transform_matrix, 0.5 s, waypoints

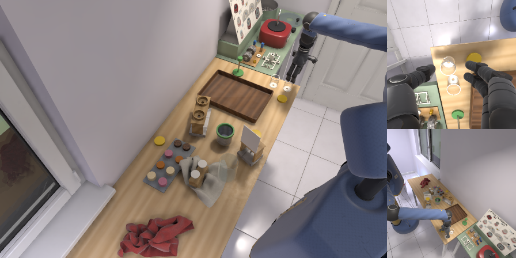R 767 -728 127, 0 0 -100, -30 96 1, 67, tips 0 -49 177, 15 41 178, -15 41 178. Base. Camera 27 481 1294, 51 -34 -79, -56 -83 0
matrix: -0.955 -0.296 -0.002 0.767 -0.296 0.955 0.005 -0.728 0.000 0.005 -1.000 0.127; gripper: 0.067; thumb: 0.000 -0.049 0.177; index: 0.015 0.041 0.178; middle: -0.015 0.041 0.178
base: 0.000 0.000 0.000

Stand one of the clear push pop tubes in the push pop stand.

matrix: -0.952 -0.306 -0.001 0.787 -0.306 0.952 0.005 -0.732 0.000 0.005 -1.000 0.120; gripper: 0.054; thumb: 0.000 -0.038 0.176; index: 0.015 0.035 0.178; middle: -0.015 0.035 0.178
